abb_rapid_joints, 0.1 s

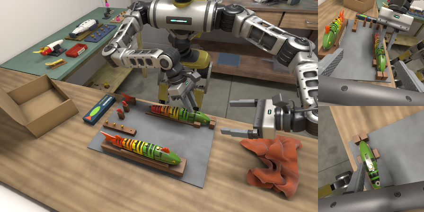R joints 75 4 -74 87 -108 75 1, 435 146 96, 12 46 -88, 98 -20 3, 26. L joints 81 52 -81 53 -28 96 -95, 508 276 165, -12 -92 -38, -99 13 0, 110. Torso joints 395. Base. Camera 899 217 595, -63 -29 -72, -34 94 -7
T_ROB_R: MoveAbsJ [75.0,3.9,-74.0,87.4,-108.2,75.2,0.6], vmax, fine, tool0;
T_ROB_R: g_MoveTo 25.6;
T_ROB_L: MoveAbsJ [80.6,52.5,-81.4,52.6,-27.9,96.0,-95.3], vmax, fine, tool0;
T_ROB_L: g_MoveTo 110.0;
Set_torso [394.7];
Set_base [0.0,0.0,0.0];

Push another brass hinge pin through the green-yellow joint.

T_ROB_R: MoveAbsJ [75.6,8.2,-72.4,89.6,-107.2,76.3,1.9], vmax, fine, tool0;
